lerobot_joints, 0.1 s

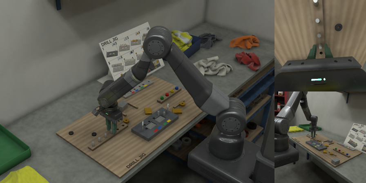R joints -30 53 82 0 45 -60, 553 214 49, 0 0 -100, 100 1 0, 26. Torso joints 481. Base. Camera -458 1136 1163, 56 -62 -55, -74 -68 0
{"j1.pos": -30.5, "j2.pos": 52.6, "j3.pos": 82.2, "j4.pos": -0.2, "j5.pos": 45.3, "j6.pos": -59.8, "grip.pos": 24, "t1.pos": 481.0, "forward.pos": 0.0, "left.pos": 0.0, "turn_left.pos": 0.0}

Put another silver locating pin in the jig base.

{"j1.pos": -30.5, "j2.pos": 53.2, "j3.pos": 82.2, "j4.pos": -0.3, "j5.pos": 44.4, "j6.pos": -59.8, "grip.pos": 24, "t1.pos": 481.1, "forward.pos": 0.0, "left.pos": 0.1, "turn_left.pos": 0.0}
